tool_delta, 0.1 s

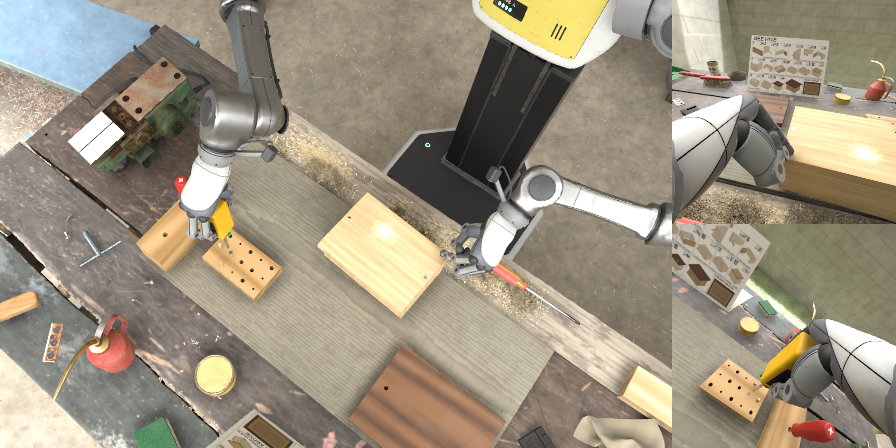R -206 1030 452, 2 100 -1, -53 0 -85, 35, tips 14 25 133, 25 77 135, 7 77 134, -11 47 60. L 243 1126 417, -63 78 5, 19 9 98, 0, tips 22 -48 87, 20 -44 130, 6 -47 81, -11 -43 72. Base. Camera 2055, 2 92 40, 100 -2 0

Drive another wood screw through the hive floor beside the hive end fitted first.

R497501515499500500485t502541484i497478493m499479492r500500500 L495502507499499500500t500500500i498495502m500500500r500500500 B500500500
